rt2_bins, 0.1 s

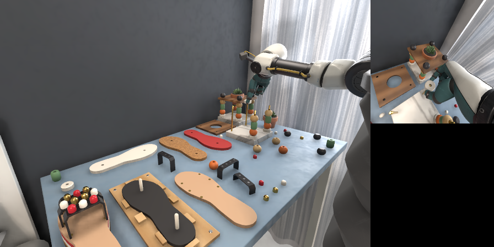R 563 -499 146, 25 16 -95, 50 -87 -1, 16, tips 16 24 124, 16 65 125, 7 45 63, -10 42 56, -22 42 51. Base. Camera 133 293 346, 69 -64 -33, -69 -72 -4

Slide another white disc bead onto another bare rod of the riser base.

0 128 128 117 128 128 128 252 128 128 128 128 128 128 128 128 128 128 128 128 128 128 128 128 128 128
